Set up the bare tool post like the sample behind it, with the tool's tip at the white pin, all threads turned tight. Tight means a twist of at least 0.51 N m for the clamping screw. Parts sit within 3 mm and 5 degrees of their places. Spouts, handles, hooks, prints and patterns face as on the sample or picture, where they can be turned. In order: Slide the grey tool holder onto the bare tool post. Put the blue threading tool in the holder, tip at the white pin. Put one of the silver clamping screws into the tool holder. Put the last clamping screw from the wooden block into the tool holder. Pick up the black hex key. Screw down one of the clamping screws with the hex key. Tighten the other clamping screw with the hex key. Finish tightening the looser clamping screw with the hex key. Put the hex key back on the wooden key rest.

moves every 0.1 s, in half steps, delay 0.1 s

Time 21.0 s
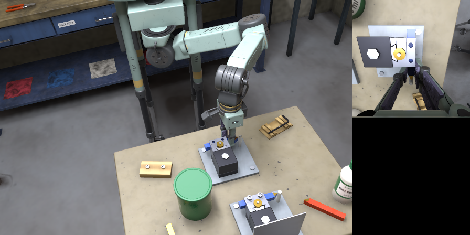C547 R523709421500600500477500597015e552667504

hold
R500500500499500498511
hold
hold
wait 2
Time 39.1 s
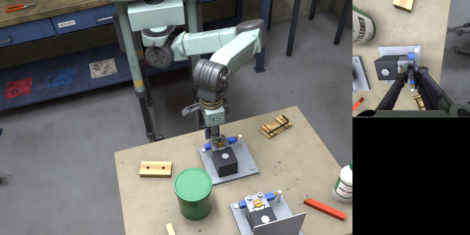C547 R510701417500600500480500598010e549665494

hold
hold
hold
hold
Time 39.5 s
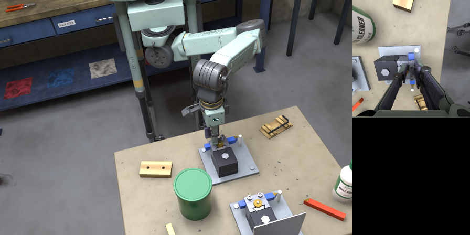C547 R510701417500600500480500598018e549666495

hold
R502490499
R502476499501500502500
R522468506505496505497e493470512
R562470520512490507500e495462528
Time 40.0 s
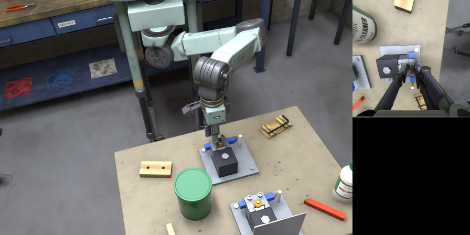C547 R510698417499600501480499598018e548665494

R597482529519484509500e502480531
R611496534522484511500e506498523
R610514532522484511500e501492520
R609526532521484509500e501496512
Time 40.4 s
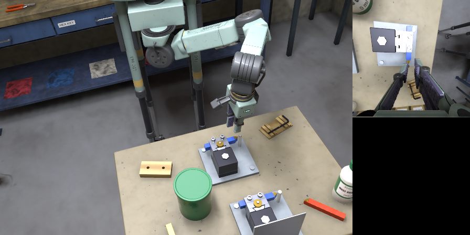C547 R533696424490598515469482594015e549660501

R611534534523482508500e504508499
R607538533523484508500e499502488
R606542531524484506500e488486478
R597538529522486504500e478474465
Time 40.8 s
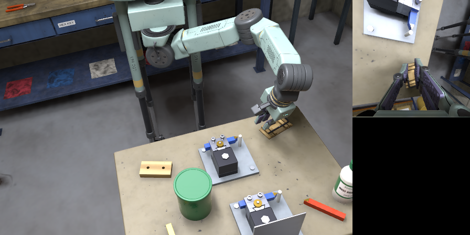C547 R556703430481593530460464584015e548659499

R584532525519488503500e476480457
R568524521515492502500e478486456
R545514512508496500500e485492467
R518506503503498497500e491494484
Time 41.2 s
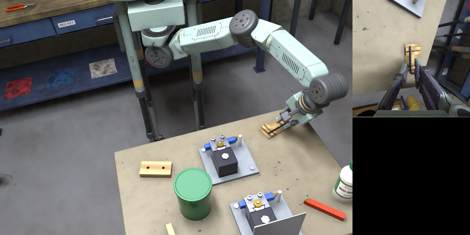C547 R571708435476589539456454577015e544657491

R504502499501500498500
hold
hold
R494516508
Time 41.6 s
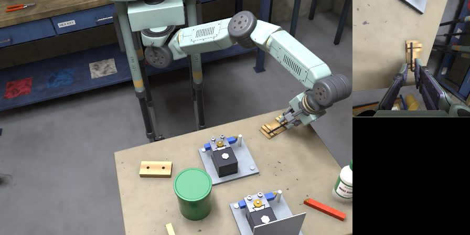C547 R571709434477589539455454577015e543657490

R490530515
R490534515
R491530513
R492526510
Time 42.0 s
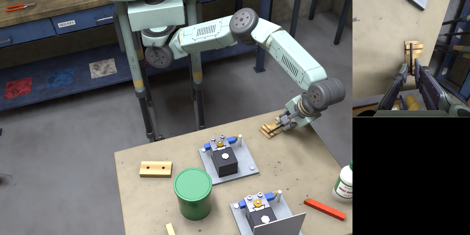C547 R570714437477589539455454577015e545656494

R494520510
R497510505
hold
hold
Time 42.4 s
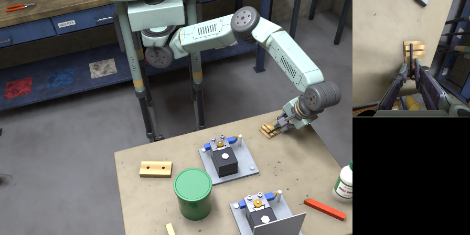C547 R569718439477589539455454577015e546657497

R500500500500500500485
hold
hold
hold
hold
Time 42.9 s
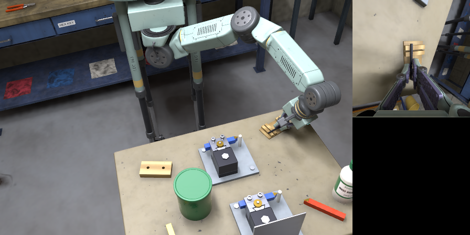C547 R569718439477589539455454577006e546657497

hold
hold
hold
hold
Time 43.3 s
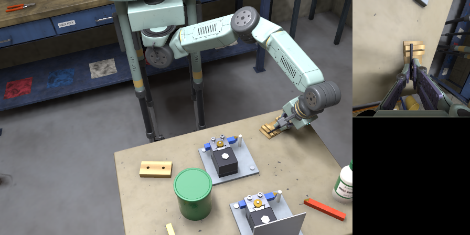C547 R569718439477589539455454577006e546657497

hold
R499484498499496498500
R496464493498490494500
R481444470495470483500
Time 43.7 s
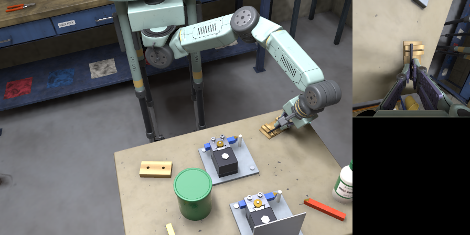C547 R568714438477590538452456575005e545655497

R464436444494450471500
R448454419492438465500e484478486
R440480403490432465500e496506478
R436498397488430470500e498516471
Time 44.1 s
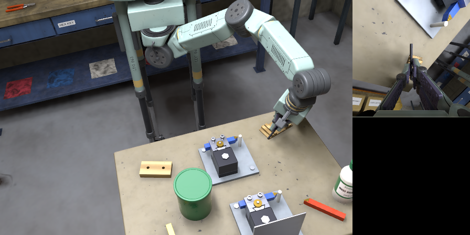C547 R560705425485595527421472554005e542649495

R437498399486430473500e493514467
R435496400483428476500e492516463
R437500401481430478500e491522461
R444514412481436483500e496528464
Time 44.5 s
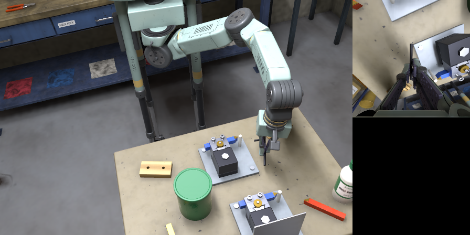C547 R546704404494599511401493509005e540653488

R451530428484444486500e500530471
R470534460490468492500
R487530485
R498520499498498501500
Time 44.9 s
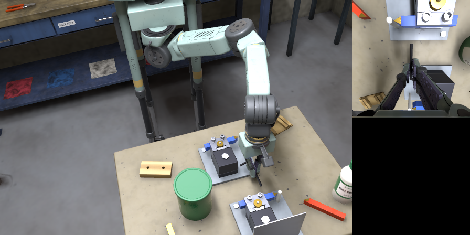C547 R537710392501600500403501477005e539658481

hold
hold
hold
R496506499
R489512499
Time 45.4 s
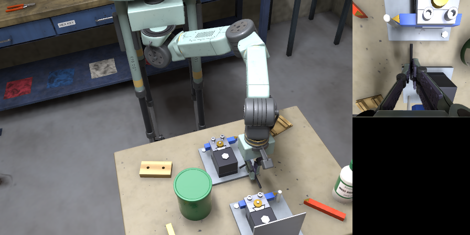C547 R537712392500600500403500477005e540659482

R489510499
R491502498
R491496498501500502500
R489494497
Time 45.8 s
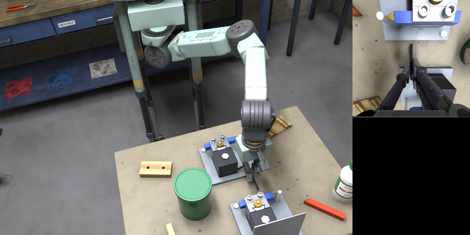C547 R535713391501600500403501477005e540659481

R484496496
R482496495
R478496494
R473498493
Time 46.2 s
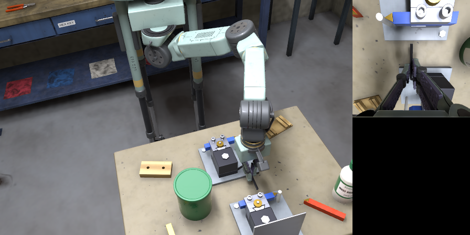C547 R535712391502600501403502477005e539658481

R469498492
R467502493
R466506491
R484506496
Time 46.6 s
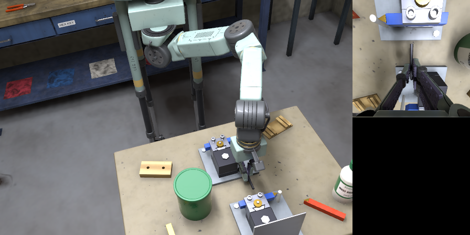C547 R529711390500600500403500477005e538658479

hold
hold
hold
R500504500
